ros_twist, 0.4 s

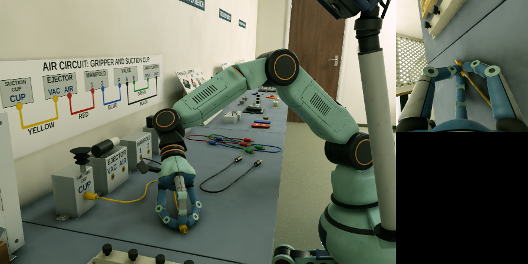R 382 496 14, -38 66 -65, 33 -56 -76, 7, tips 0 -9 142, 12 3 143, -12 3 143. Base. Camera 176 1053 371, 28 -92 -26, -96 -29 0

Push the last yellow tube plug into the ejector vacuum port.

twist: {linear: {x: 0.001, y: -0.005, z: 0.054}, angular: {x: 0.00, y: 0.00, z: 0.00}}
gripper: {position: 0.008}
thumb: {thumb_x: 0.000, thumb_y: 0.000, thumb_z: -0.002}
index: {index_x: -0.005, index_y: 0.001, index_z: -0.002}
middle: {middle_x: 0.003, middle_y: 0.000, middle_z: -0.002}
cmd_vel: {linear: {x: 0.000, y: 0.000}, angular: {z: 0.000}}
